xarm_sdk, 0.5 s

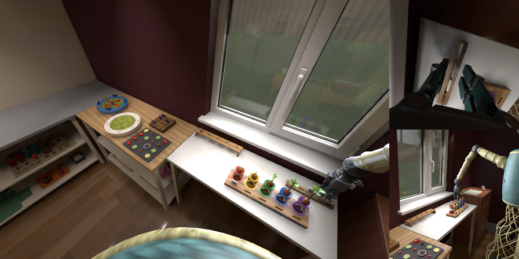R 653 -576 890, 0 0 -100, -92 39 0, 34. Base. Camera 132 18 1667, 73 17 -67, 23 -97 0
arm.set_servo_cartesian([653.4, -575.6, 890.2, 180.0, -0.3, -113.2])
arm.set_gripper_position(258)
base.move(0.0, 0.0, 0.0)

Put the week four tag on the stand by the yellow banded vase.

arm.set_servo_cartesian([653.6, -574.9, 863.5, 180.0, -0.3, -113.2])
